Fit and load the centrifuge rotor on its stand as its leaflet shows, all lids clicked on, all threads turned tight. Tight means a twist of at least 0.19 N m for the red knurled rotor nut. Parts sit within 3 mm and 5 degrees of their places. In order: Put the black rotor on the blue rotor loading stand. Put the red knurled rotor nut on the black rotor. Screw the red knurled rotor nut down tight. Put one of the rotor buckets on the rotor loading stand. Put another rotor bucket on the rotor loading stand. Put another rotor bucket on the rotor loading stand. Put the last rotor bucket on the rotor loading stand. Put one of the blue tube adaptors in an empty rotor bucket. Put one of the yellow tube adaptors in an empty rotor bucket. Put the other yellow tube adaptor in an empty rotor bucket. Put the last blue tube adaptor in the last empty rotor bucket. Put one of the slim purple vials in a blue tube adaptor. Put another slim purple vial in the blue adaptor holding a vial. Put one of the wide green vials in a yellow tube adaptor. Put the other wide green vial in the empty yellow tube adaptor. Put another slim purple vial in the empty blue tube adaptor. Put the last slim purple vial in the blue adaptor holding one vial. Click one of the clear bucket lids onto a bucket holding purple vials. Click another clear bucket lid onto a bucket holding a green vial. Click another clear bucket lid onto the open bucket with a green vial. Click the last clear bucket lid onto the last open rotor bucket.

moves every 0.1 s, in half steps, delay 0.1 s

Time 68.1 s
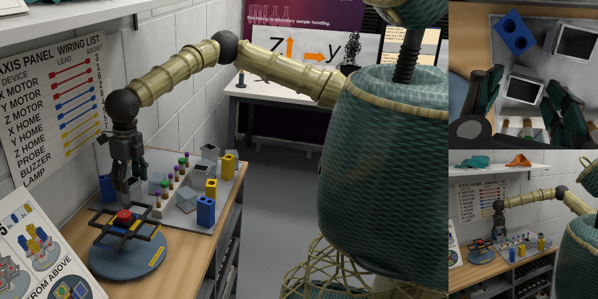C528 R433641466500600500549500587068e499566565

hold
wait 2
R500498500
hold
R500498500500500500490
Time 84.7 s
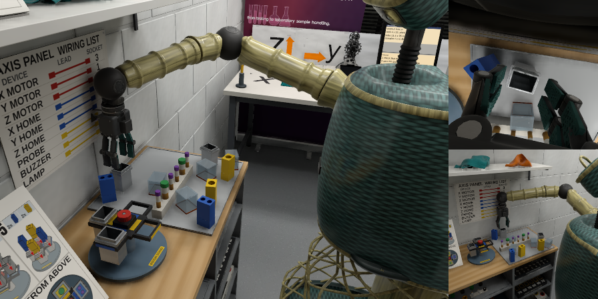C528 R421633485500600499539500592063e503564572

R501500498
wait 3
R501510498
R501520498
R500528500
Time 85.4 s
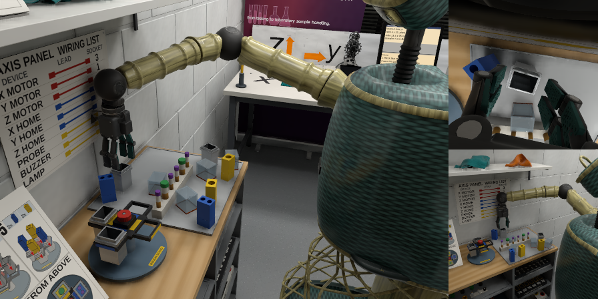C528 R421635484500600499539500592063e503564572

R500530500
R500526500e497516503
R500518500e497514503
R500510500
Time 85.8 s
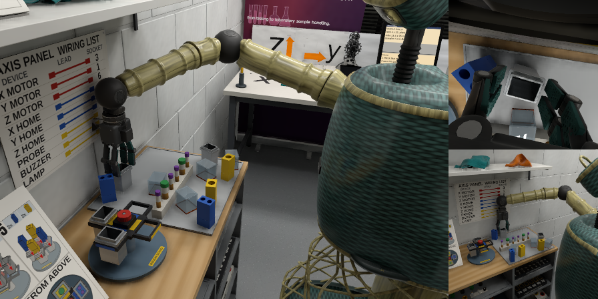C528 R421641484501600499539500592063e502567572

hold
hold
R500498500500502500486
hold
